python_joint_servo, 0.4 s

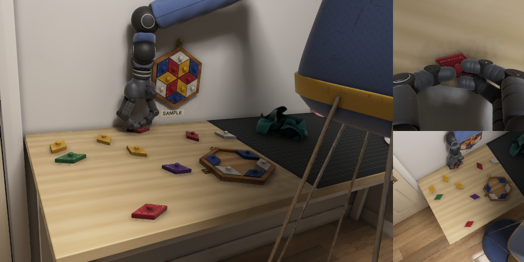R joints 83 20 -113 82 -64 -6 70, 820 -72 815, 4 0 -100, 14 99 0, 4, tips 0 -16 158, 15 13 160, -15 9 159. Torso joints 834. Base. Camera -49 601 1216, 62 -71 -34, -72 -69 12
arm.servo_j([1.454, 0.357, -1.966, 1.433, -1.109, -0.096, 1.224])
arm.gripper.move(0.004)
arm.move_thumb(0.000, -0.016, 0.158)
arm.move_index(0.015, 0.013, 0.160)
arm.move_middle(-0.015, 0.009, 0.159)
torso.move(0.834)
base.move(0.000, 0.000, 0.000)

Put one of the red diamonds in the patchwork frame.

arm.servo_j([1.464, 0.363, -1.959, 1.447, -1.121, -0.095, 1.231])
arm.gripper.move(0.000)
arm.move_thumb(0.000, -0.013, 0.157)
arm.move_index(0.015, 0.009, 0.158)
arm.move_middle(-0.015, 0.008, 0.159)
